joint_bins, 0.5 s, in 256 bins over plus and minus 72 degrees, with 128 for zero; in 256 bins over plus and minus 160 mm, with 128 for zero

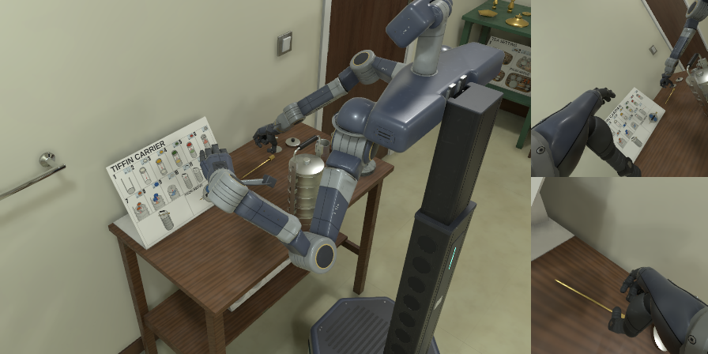R joints 11 76 -122 53 51 -33 80, 650 -64 65, 3 7 -100, 100 1 3, 17, tips 17 24 107, 17 69 108, 6 44 75, -10 40 66, -21 39 60. L joints 101 55 -29 90 109 -107 -48, 301 475 418, 41 -28 -87, -71 50 -50, 96, tips 15 28 114, 21 -121 115, 4 -122 116, -13 -122 112, -28 -118 91. Torso joints 663. Base. Camera -492 1180 1255, 53 -58 -62, -74 -67 0

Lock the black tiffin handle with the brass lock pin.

124 122 128 116 135 132 119 46 128 128 128 128 128 128 128 128 128 128 128 128 128 128 128 128 128 128 128 128 128 128 255 128 128 128 128 128 128 128 128 128 128 128 128 128 128 128 128 128 128 128
